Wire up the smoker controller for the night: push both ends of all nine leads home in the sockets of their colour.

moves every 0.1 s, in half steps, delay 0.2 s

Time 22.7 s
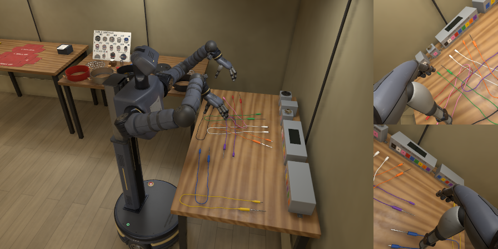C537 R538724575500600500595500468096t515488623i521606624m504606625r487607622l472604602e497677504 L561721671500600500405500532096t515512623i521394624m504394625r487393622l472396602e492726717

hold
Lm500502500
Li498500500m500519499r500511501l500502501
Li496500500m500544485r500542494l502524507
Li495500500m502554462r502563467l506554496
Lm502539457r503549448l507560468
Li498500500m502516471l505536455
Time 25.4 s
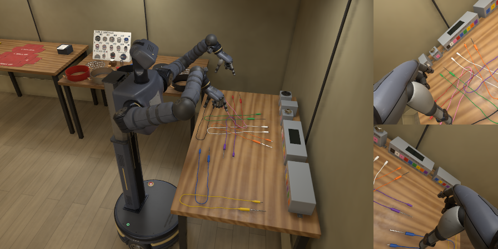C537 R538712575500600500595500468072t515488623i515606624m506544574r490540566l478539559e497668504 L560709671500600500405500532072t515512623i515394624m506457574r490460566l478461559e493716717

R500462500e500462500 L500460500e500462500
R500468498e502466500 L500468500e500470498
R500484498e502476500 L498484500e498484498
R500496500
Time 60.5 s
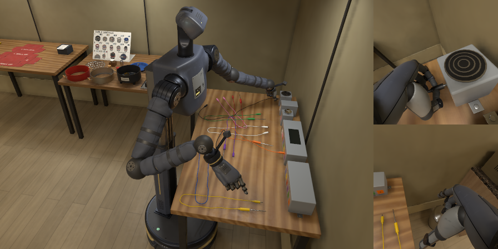C537 R547722451527594522563500422072t515488623i515606624m506544574r490540566l478539559e448716467 L663788711533594495483501401001t517465606i519444608m507456563r490457557l478458552e571714667

Lt501492496
Lm500500499
L504498498t502485492i503514491m500501501l500500501
L504498496t504477485i505521484r500500501
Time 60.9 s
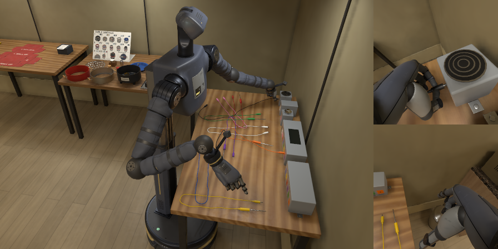C537 R547722451527594521563500422072t515488623i515606624m506544574r490540566l478539559e448716467 L663788711533594495483501401001t517465606i519444608m507455563r490457556l478458551e571714667

L505498493t504476484i506523482m499500500
L510498495t504475484m500499499r500500499l501500500
L512496495i506524481
L514494495
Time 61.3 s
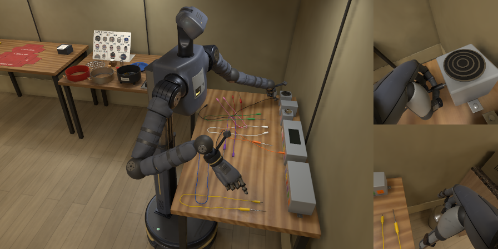C537 R547722451527594521563500422072t515488623i515606624m506544574r490540566l478539559e448716467 L663788711533594495483501401000t518464606i519444608m507456564r490457557l478458552e571714667

L517494492l500500499
L519494492
L521494492
L519494492
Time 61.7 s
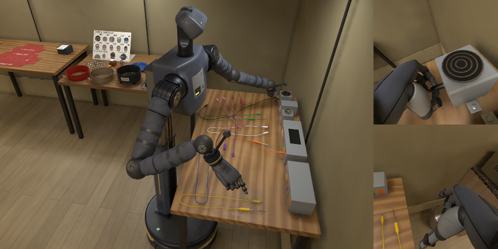C537 R547722451527594521563500422072t515488623i515606624m506544574r490540566l478539559e448716467 L664787711532595495484501401000t516463606i518444608m507455563r490457556l478458551e573713666

L515494493
hold
hold
hold
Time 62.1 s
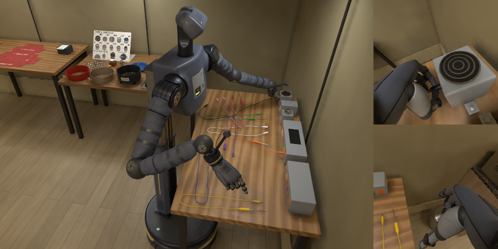C537 R547722451527594521563500422072t515488623i515606624m506544574r490540566l478539559e449716467 L665788710532595495484500401000t516463606i518444608m507455563r490457556l478458551e574713665

L509494493
L504496496
L498496496
L496496496
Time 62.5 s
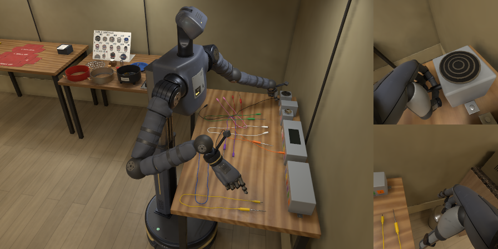C537 R547722451527594521563500422072t515488623i515606624m506544574r490540566l478539559e448716467 L665788710533594495484501401000t516463606i518444609m507455563r490457556l478458551e574713665

hold
hold
L500498498t503482488i504520486
R500500498 Lt501493497i501508496
L502496498t500501500i500499500
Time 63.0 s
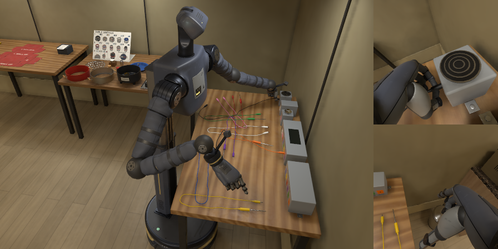C537 R547722451526594521563500422072t515488623i515606624m506544574r490540566l478539559e448716467 L665788710533594495483500401000t517463606i518444609m507455563r490457556l478458551e572713666

Lt500502500i500498500
Lt500503500i500497500
L500500498t500505501i500497499
L494494499t500508501i499492499m500501505r500500503l500501503
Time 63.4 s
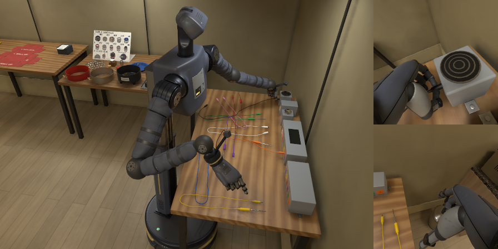C537 R547722451526594521563500422072t515488623i515606624m506544574r490540566l478539559e449716467 L665787710533594495483500401002t517465607i518441609m507455563r490457556l478458551e572713666

R498500500 L488482499498502500500t500505501i499494499m500501506r500501504e474498526
R498500500 L481464492496508500500t500502499m499500506r500502507l501502506e452492547
R498500500 L472452475492518501500m499500506r500501504l501501503
L465444445484532503500m500501505r500500504
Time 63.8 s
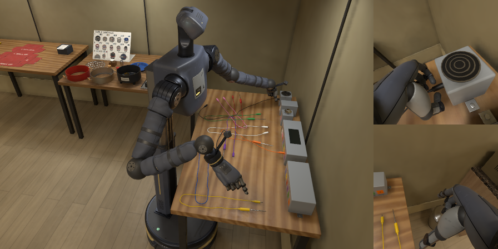C537 R548722451526594522563500422072t515488623i515606624m506544574r490540566l478539559e448716467 L664785710533594494483500402012t517472607i517434608m507456567r490458558l478459553e569713669

L462440419478546506500m500500502r500500502l500500502
L463444401479552508500m500500502r500500502
L464450393481554510500m500500501r500500502
L466452389483554510500l500500502e471460535
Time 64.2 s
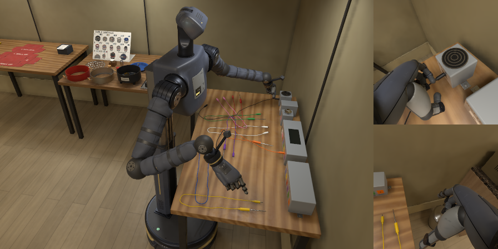C537 R547722451526594521563500422072t515488623i515606624m506544574r490540566l478539559e448716467 L656774698528594478461490408012t517472606i517433608m506456573r490459564l478461557e554709682

L466454389487552507500r500501501e480464528
L466454389492548505500l501500501e488472519
L465454387496548502500
L465452387498546500500
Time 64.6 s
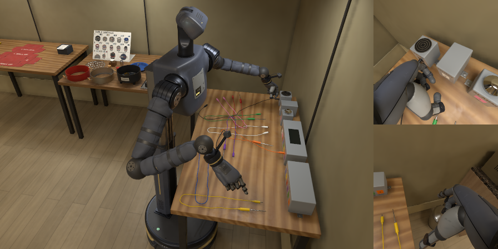C537 R547722451526594521563500422072t515488623i515606624m506544574r490540566l478539559e448716467 L647763674509591460430477432012t517472606i517433608m506456574r490459566l478461559e547701690

L465452387502544496500
L465452385503542492500
L463454385505540487500e511486505
L461454387504538484500
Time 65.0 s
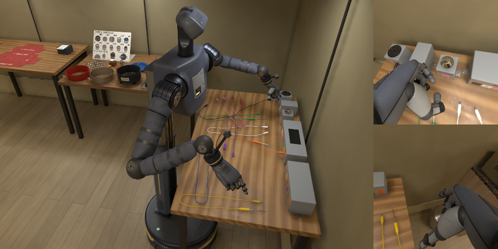C537 R547722451526594521563500422072t515488623i515606624m506544574r490540566l478539559e448716467 L639753649495591460411478460012t517472606i517433608m506456574r490460566l479461559e546697693

L462456389502536482500
L467460401500532480500
L472466418500526482500
L478474440501518488500
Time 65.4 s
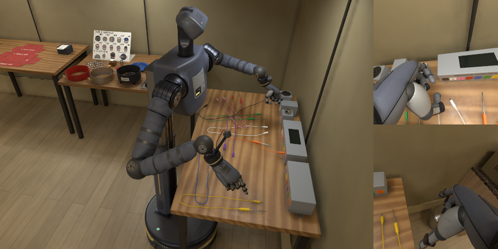C537 R547722451526594521563500422072t515488623i515606624m506544574r490540566l478539559e448716467 L630743624495594465401490487012t517472606i517433608m506456574r490460566l479461559e548696693

L486482457499512492500
L492490477
Le504494502
hold
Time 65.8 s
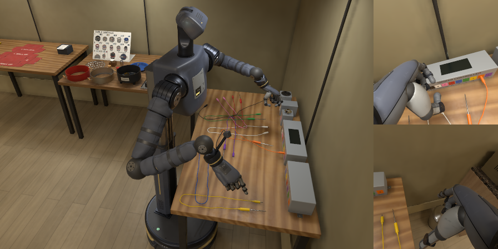C537 R547722451526594521563500422072t515488623i515606624m506544574r490540566l478539559e448716467 L625737609500594466400501502012t517472606i517433608m506456574r490460566l479461559e552697691

hold
hold
B500500506
B500500516
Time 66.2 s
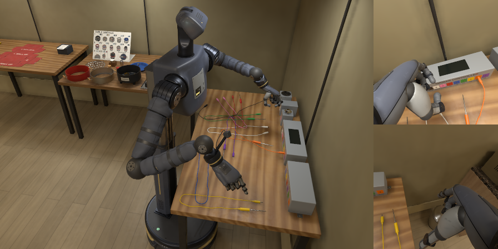C537 R547722451526594521563500422072t515488623i515606624m506544574r490540566l478539559e448716467 L625736608500594466400501502012t517472606i517433608m506456574r490460566l479461559e552696691

B500500528
L500500504 B500500538
R502498504 B500500548
B500500556
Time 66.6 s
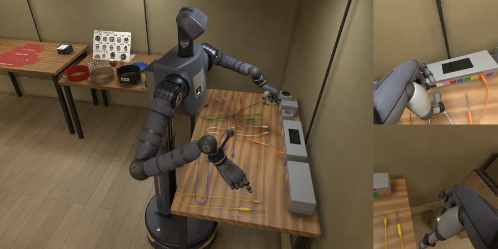C537 R553722453526594523566500425072t515488623i515606624m506544574r490540566l478539559e453716465 L623736614501594466400501498012t517472606i517433608m506456574r490460566l479461559e547696694

L500502502 B500500563
B500500569
R500500502 B500500574
B500500576
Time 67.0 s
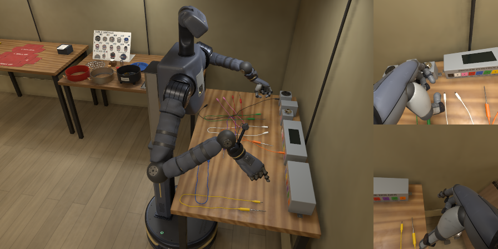C537 R573722467521594527578500437072t515488623i515606624m506544574r490540566l478539559e473716461 L615736637507594466402501481012t517472606i517433608m506456574r490460566l479461559e527696702

L498500502 B500500577
R500500500 B500500576
B500500574
L500498498 B500500569
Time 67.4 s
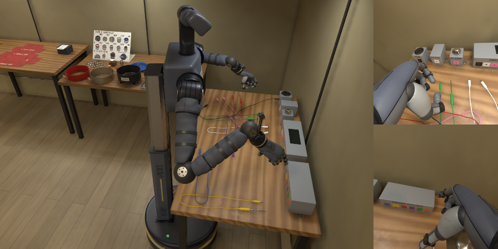C537 R597722490514594531590500457072t515488623i515606624m506544574r490540566l478539559e501716461 L598737665515594469409501459012t517472606i517433608m506456574r490460566l479461559e496696708

B500500564
B500500557
R500500498 B500500548
B500500538
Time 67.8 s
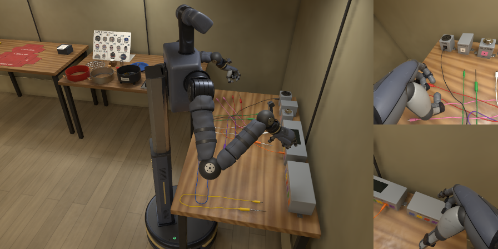C537 R613722515508594533597500477072t515488623i515606624m506544574r490540566l478539559e526716467 L577736687521594473420501440012t517472606i517433608m506456574r490460566l479461559e468696707

L502500498 B500500529
R500500498 B500500518
R500500498 B499500507
R500500496 L502500498 B492500501
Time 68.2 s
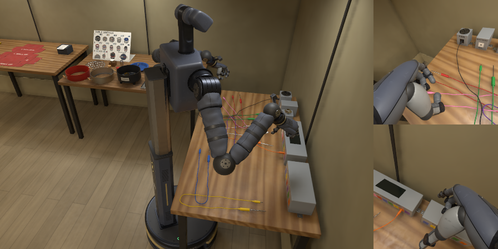C537 R620722532503594534599500490072t515488623i515606624m506544574r490540566l478539559e539716472 L562736697524594475428501431012t517472606i517433608m506456574r490460566l479461559e453696703

B480500499
B467500499
B455500499
B446500500
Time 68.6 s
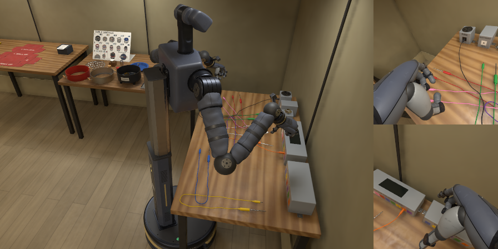C537 R618723532502594534600501491072t515488623i515606624m506544574r490540566l478539559e537716471 L559737697524594476429500430012t517472606i517433608m506456574r490460566l479461559e447696702

B441500500
B441500500
B444500500
B450500500
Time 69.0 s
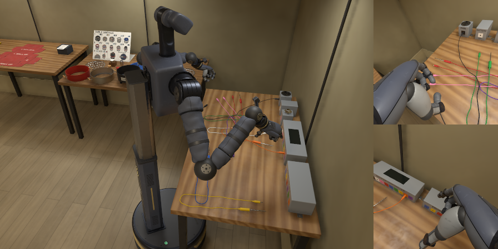C537 R595722524503594534600500491072t515488623i515606624m506544574r490540566l478539559e515716464 L536736689525594476429501430012t517472606i517433608m506456574r490460566l479461559e426696694

B460500500
B472500500
B485500500
B496500498
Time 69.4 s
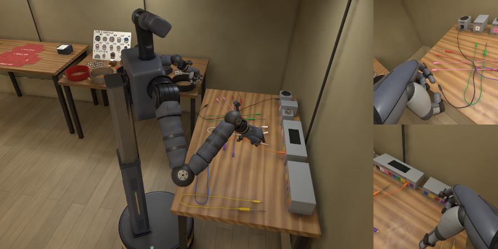C537 R574722516503594534600500491072t515488623i515606624m506544574r490540566l478539559e494716456 L514736681525594476429501430012t517472606i517433608m506456574r490460566l479461559e405696687

B501500493
B501500484
B500500476
L496496496 B500500468
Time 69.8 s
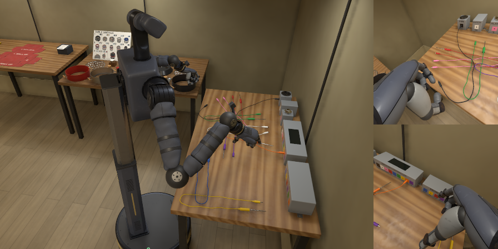C537 R571722514503594534600500490072t515488623i515606624m506544574r490540566l478539559e490716455 L513737680525594476428501430012t517472606i517433608m506456574r490460566l479461559e403697686

B500500461
R500500498 B500500455
B500500449
L504500500 B500500443
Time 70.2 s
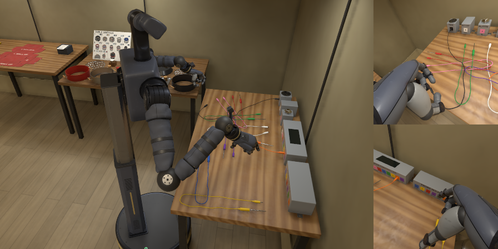C537 R565722502507594534598500481072t515488623i515606624m506544574r490540566l478539559e480716450 L523736672522594473422501437012t517472606i517433608m506456574r490460566l479461559e415696689

R498500498 L500498498500502500500 B500500437
B500500433
L500500498 B500500429
B500500425
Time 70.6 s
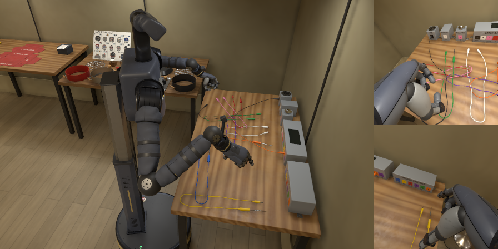C537 R554722480512594532593500464072t515488623i515606624m506544574r490540566l478539559e460716445 L542736655517594470412500452012t517472606i517433608m506456574r490460566l479461559e438696691

B500500422
B500500420
R498500498 B500500419
B500500418
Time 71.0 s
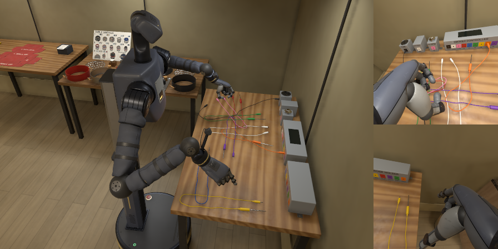C537 R532722456519594528583500444072t515488623i515606624m506544574r490540566l478539559e432716443 L561736629509594467403500474012t517472606i517433608m506456574r490460566l479461559e468696687

B500500418
B500500419
B500500421
B500500424
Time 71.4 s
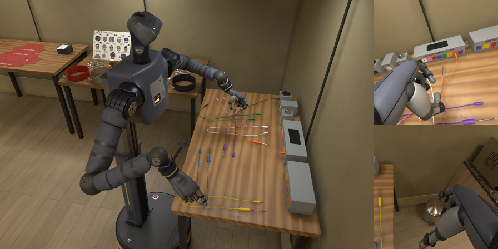C537 R503722436526594523566500425072t515488623i515606624m506544574r490540566l478539559e403716448 L574736596501594466400500499012t517472606i517433608m506456574r490460566l479461559e499696676

B500500427
B500500431
B500500435
B500500441
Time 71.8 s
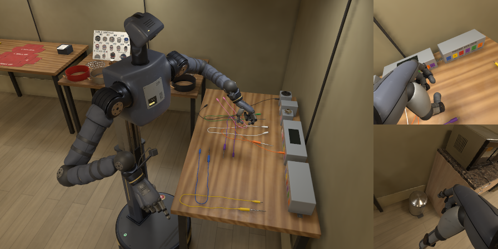C537 R471722424530594516546500411072t515488623i515606624m506544574r490540566l478539559e377716460 L579736563493594466403500523012t517472606i517433608m506456574r490460566l479461559e524696658

B500500446
R502500502 L500500502 B500500452
B500500459
B500500466
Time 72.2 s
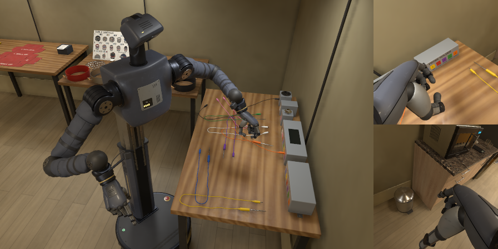C537 R445722420533594510529500404072t515488623i515606624m506544574r490540566l478539559e360716473 L577736536486594468408500540012t517472606i517433608m506456574r490460566l479461559e541696641

R502498500 L500500502 B500500473
B500500481
B500500489
R502500500 L500500502500498500500
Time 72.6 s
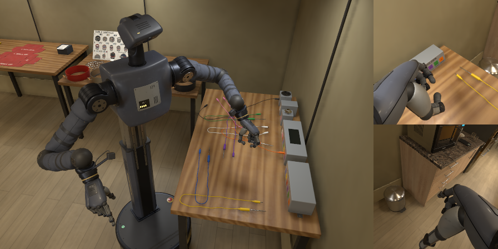C537 R430722420534594506518500402072t515488623i515606624m506544574r490540566l478539559e351716482 L573736522483594470413500550012t517472606i517433608m506456574r490460566l479461559e549696629

hold
hold
hold
hold
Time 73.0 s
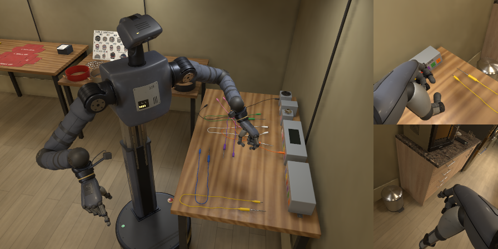C537 R427722420534594506516500401072t515488623i515606624m506544574r490540566l478539559e349716483 L572737519483594470414500551012t517472606i517433608m506456574r490460566l479461559e550697627

R500502500 L500502500
R500512500e500512500 L500512500e500512500
R500528500e500528500 L500528500e500528500
R500542500e500540502 L500540500e500540500
R500548500e500544504 L500546500e498544500
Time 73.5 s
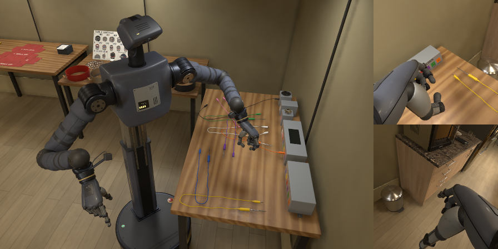C537 R427724420534594506516500401072t515488623i515606624m506544574r490540566l478539559e349717483 L572739519483594470414500551012t517472606i517433608m506456574r490460566l479461559e550698627

R500548500e500544504 L500548500e498546500
R500542500e500542500 L500542500e500542500
R500528500e499536492 L500528500e504534500
hold
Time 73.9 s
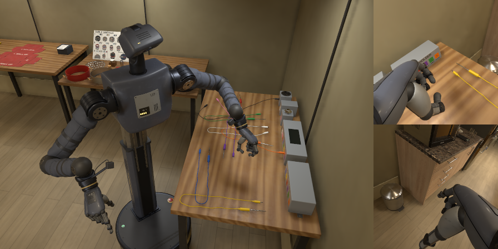C537 R428735420534594506516500401072t515488623i515606624m506544574r490540566l478539559e349726484 L572749519483594470414500551012t517472606i517433608m506456574r490460566l479461559e549707627

hold
hold
hold
hold
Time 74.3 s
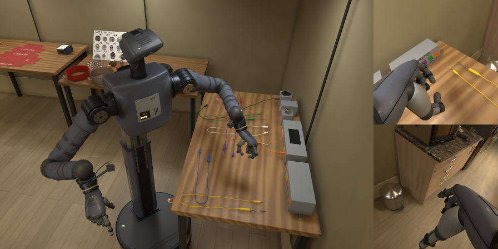C537 R428737420534594506516500401072t515488623i515606624m506544574r490540566l478539559e349731483 L572751519483594470414500551012t517472606i517433608m506456574r490460566l479461559e550711627

L501514488498494496500
L504528474495486490500
L506538457493476485500
L507544445492466481500
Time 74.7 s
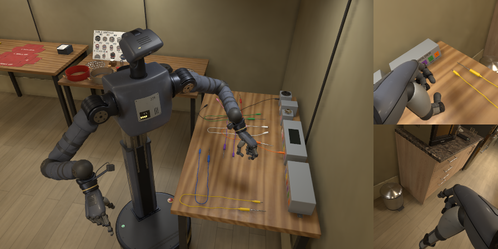C537 R428737420534594506516500401072t515488623i515606624m506544574r490540566l478539559e349731483 L573753517486594469412503548012t517472606i517433608m506456574r490460566l479461559e549713626

L506546439492456483500
L506544439495448488500
L505540447499444492500
L504536455500442496500
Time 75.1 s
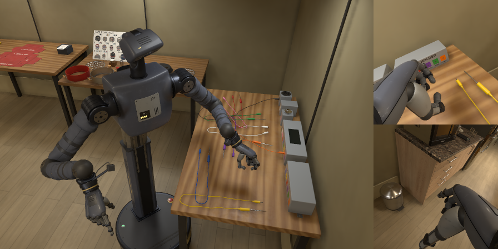C537 R428737420534594506516500401072t515488623i515606624m506544574r490540566l478539559e349731483 L575763505507592462404516521012t517472606i517433608m506456574r490460566l479461559e540735611

L504532461500442500500e455544386
L505530465500442504500e464528389
R500500502 L503528470500442504500e464518393
L504528474498444504500e467508399
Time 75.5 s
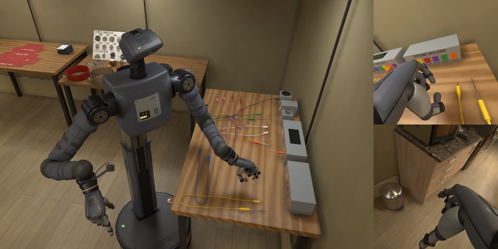C537 R427737420534594506516500401072t515488623i515606624m506544574r490540566l478539559e349731483 L577771496523592469404517478012t517472606i517433608m506456574r490460566l479461559e528750586

L504526476497444506500e471498402
L502526478497444506500e477488406
R500500500 L502526480495444507500
L504526482495444507500
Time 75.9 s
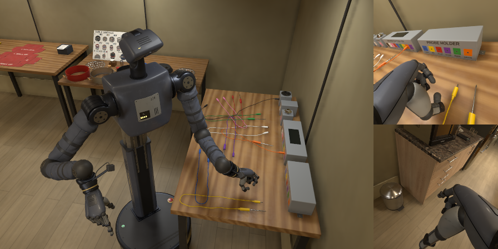C537 R427737420534594506516500401072t515488623i515606624m506544574r490540566l478539559e349731483 L577777490530593479422512439012t517472606i517433608m506456574r490460566l479461559e520752563

L503526484493444507500
L503526486492444505500e507466429
L501524490492450505500e519466446
L503520494492460503500e522468460
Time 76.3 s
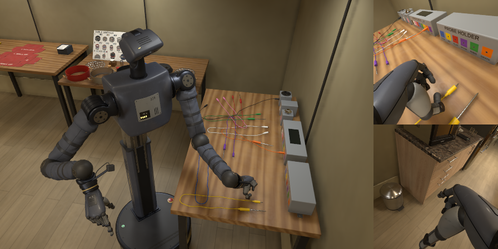C537 R427737420534594506516500401072t515488623i515606624m506544574r490540566l478539559e349731483 L578783486533594489454505411012t517472606i517433608m506456574r490460566l479461559e517747544

L502520496494470503500e520474474
L500518498496480500500e514482481
L500510500498490500500
hold
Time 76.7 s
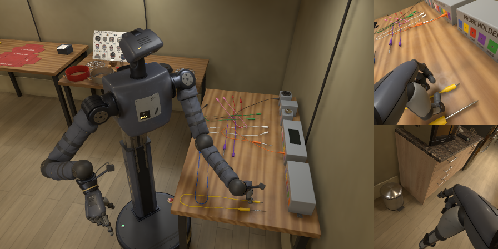C537 R428737420534594506516500401072t515488623i515606624m506544574r490540566l478539559e349731483 L578788485534594494481500402012t517472606i517433608m506456574r490460566l479461559e521740534

hold
hold
L514506499
L528514497500502500500
L532528497500504502500
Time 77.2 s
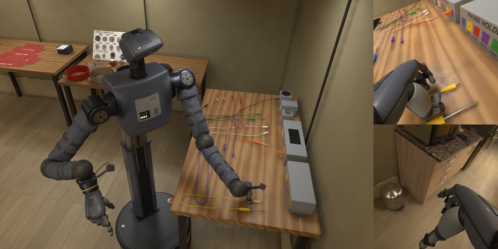C537 R427737420534594506516500401072t515488623i515606624m506544574r490540566l478539559e349731483 L578788485534594494484500401012t517472606i517433608m506456574r490460566l479461559e521739533

L528536497500504500500
L516530499500502500500
L506518499500502500500
L500508500
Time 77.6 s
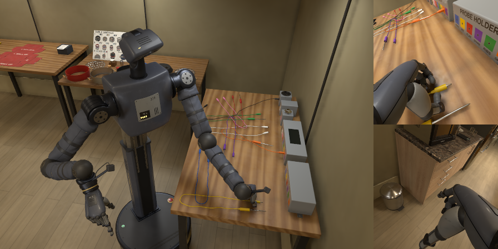C537 R428737420534594506516500401072t515488623i515606624m506544574r490540566l478539559e349731483 L584794484533594494482500402012t517472606i517433608m506456574r490460566l479461559e525735530

hold
Li500501500
L500502500t500501501
Lt500497500i500504500
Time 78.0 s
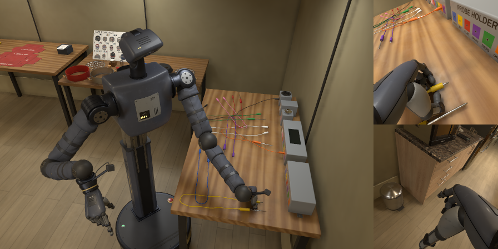C537 R427737420534594506516500401072t515488623i515606624m506544574r490540566l478539559e349731483 L585796484533594494481500402012t517472606i517434608m506456574r490460566l479461559e525734529

Lt500496500i501505500
Lt500496500i501505500
Li501505500
Lt500498500i500505500
Lt500498500i500505500
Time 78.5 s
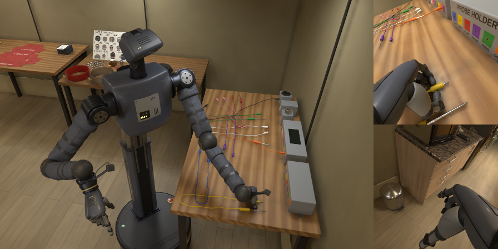C537 R427737420534594506516500401072t515488623i515606624m506544574r490540566l478539559e349731483 L585796484533594494481500402006t518469606i518438608m506456574r490460566l479461559e525734529

Lt500497500i501505500
Lt500500499i500501499
Lt500497498i500503498m500500498r500500498l500500498
Lt501493497i501506496m500500497r500500497
